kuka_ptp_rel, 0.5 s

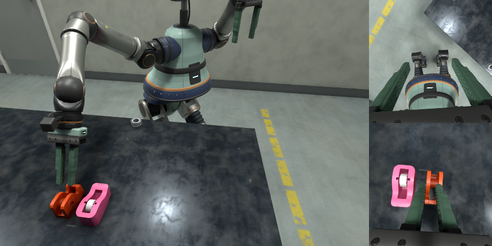R joints -14 127 -22 76 -60 40 30, 431 -691 98, 37 -39 -84, -71 -70 2, 18. L joints 142 -13 -113 33 -34 115 -133, 410 -27 343, 0 0 -100, 0 -100 0, 80. Torso joints 190. Camera 890 -677 554, -62 50 -61, 62 78 2

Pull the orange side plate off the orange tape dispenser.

R: PTP_REL {A1 -12.95, A2 -2.84, A3 8.83, A4 -8.65, A5 0.87, A6 -1.06, A7 -1.88}
